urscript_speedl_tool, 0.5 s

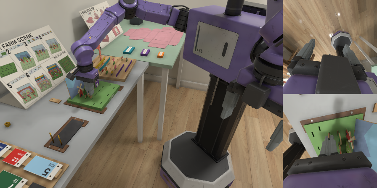R -244 532 741, 0 100 0, -94 0 33, 3. L 225 289 279, 0 100 0, -55 0 84, 94. Base. Camera 595, 0 59 81, 100 0 0

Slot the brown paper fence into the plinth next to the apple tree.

speedl(in_tool([0.000, -0.001, 0.035, 0.01, 0.01, 0.00]), a=5) # right
rq_move(255) # right
speedl(in_tool([0.000, 0.000, 0.000, 0.00, 0.00, 0.00]), a=5) # left
rq_move(0) # left
set_base([0.000, 0.000, 0.000])
